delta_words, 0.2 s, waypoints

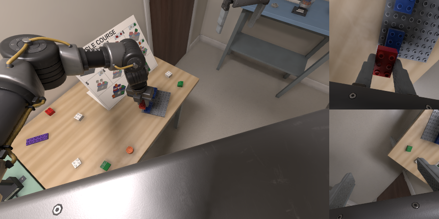R 240 293 478, 0 100 0, -96 0 -27, 110. L -105 607 361, 0 100 -1, 97 0 -25, 30. Camera 685, 0 88 47, 100 0 0

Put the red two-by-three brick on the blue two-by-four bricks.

R right 0 L right 20 down 16 away 19 ccw 1 close 29
